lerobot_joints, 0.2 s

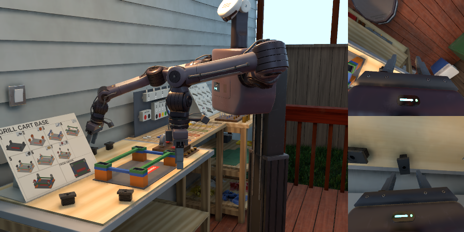R joints 80 44 -107 35 -53 5 122, 637 -553 75, 27 -19 -94, 57 82 0, 56. L joints 116 62 -123 112 -77 8 123, 438 303 196, 0 0 -100, 25 97 0, 52. Torso joints 801. Base. Camera 837 1401 564, -32 -93 -18, -94 33 0
{"right_j1.pos": 79.5, "right_j2.pos": 44.2, "right_j3.pos": -106.6, "right_j4.pos": 34.5, "right_j5.pos": -52.5, "right_j6.pos": 4.9, "right_j7.pos": 121.8, "right_grip.pos": 51, "left_j1.pos": 116.4, "left_j2.pos": 61.8, "left_j3.pos": -122.8, "left_j4.pos": 111.7, "left_j5.pos": -76.7, "left_j6.pos": 7.6, "left_j7.pos": 122.5, "left_grip.pos": 48, "t1.pos": 801.1, "forward.pos": 0.0, "left.pos": 0.0, "turn_left.pos": 0.0}

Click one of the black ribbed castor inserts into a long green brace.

{"right_j1.pos": 78.8, "right_j2.pos": 43.3, "right_j3.pos": -106.4, "right_j4.pos": 32.7, "right_j5.pos": -52.0, "right_j6.pos": 5.1, "right_j7.pos": 122.2, "right_grip.pos": 51, "left_j1.pos": 116.4, "left_j2.pos": 61.8, "left_j3.pos": -122.8, "left_j4.pos": 111.7, "left_j5.pos": -76.7, "left_j6.pos": 7.6, "left_j7.pos": 122.6, "left_grip.pos": 48, "t1.pos": 801.1, "forward.pos": 0.0, "left.pos": 0.0, "turn_left.pos": 0.0}
